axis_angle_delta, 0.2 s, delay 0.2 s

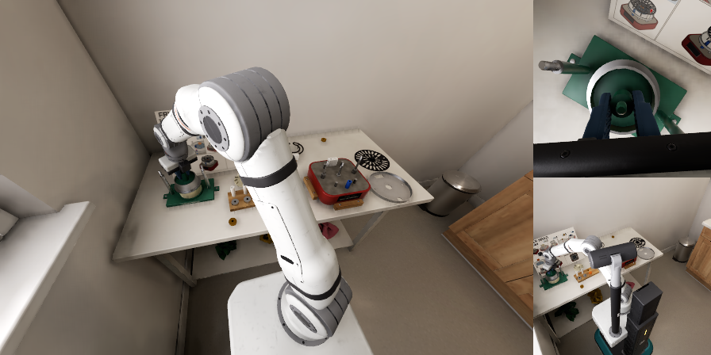R 559 328 117, 26 17 -95, 55 -83 0, 23. Base. Head -14 46. Camera 2 131 608, 68 -17 -72, -24 -97 0

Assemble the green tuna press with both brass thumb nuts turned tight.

position: 0.0 0.0 -0.6; gripper: 3.8
base: 0.0 0.0 0.0
